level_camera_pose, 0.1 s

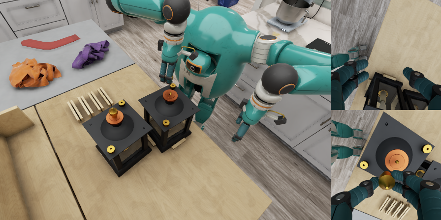R 43 441 479, 0 100 0, -35 1 -94, 18, tips 0 -18 145, 12 17 146, -12 17 146. L 283 503 301, 0 100 0, -53 0 -85, 59, tips 0 38 145, 12 -38 147, -12 -37 147. Base. Camera 770, 5 80 59, 100 -7 0
R511610370500600500465501406018t500500500i500500500m500500500 L571626325500600500447500415059t500500500i500500500m500500500 B500500500

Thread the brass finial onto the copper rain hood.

R512609365500600500508500400004t500520491i500484494m500484494 Lt500501500i500499500
